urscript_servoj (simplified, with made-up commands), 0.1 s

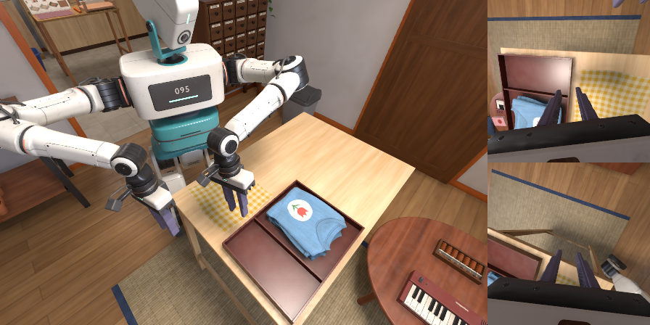R joints 113 42 -114 109 -83 68 123, 478 -167 887, 17 8 -98, -84 -50 -19, 36. L joints 109 13 -111 88 -81 76 13, 506 46 888, 17 8 -98, -84 -51 -18, 36. Torso joints 293. Base. Camera 866 -103 1504, -63 29 -72, 41 91 1
right: servoj([1.9746, 0.7353, -1.9971, 1.8983, -1.4541, 1.1907, 2.1420])
right: rq_move(183)
left: servoj([1.9089, 0.2254, -1.9334, 1.5384, -1.4108, 1.3310, 0.2249])
left: rq_move(183)
set_torso([0.293])
set_base([0.000, 0.000, 0.0000])

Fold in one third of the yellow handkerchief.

right: servoj([1.9874, 0.7522, -2.0047, 1.9911, -1.4598, 1.2011, 2.0876])
left: servoj([1.9029, 0.2438, -1.9396, 1.5492, -1.3990, 1.3256, 0.3331])
set_base([0.000, 0.000, -0.0001])
